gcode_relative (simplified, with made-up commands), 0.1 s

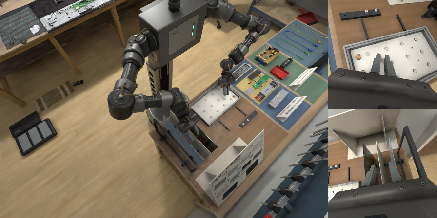R 578 -304 254, 67 1 -75, 1 -100 0, 36. L 477 150 82, 58 -33 -74, -49 -87 0, 12. Base. Camera 689 -577 1121, -36 26 -90, 64 77 -3

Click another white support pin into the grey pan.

T2 G91 G1 X-12.3 Y-1.6 Z-6.9 A0.0 B0.0 C0.0 S0.0
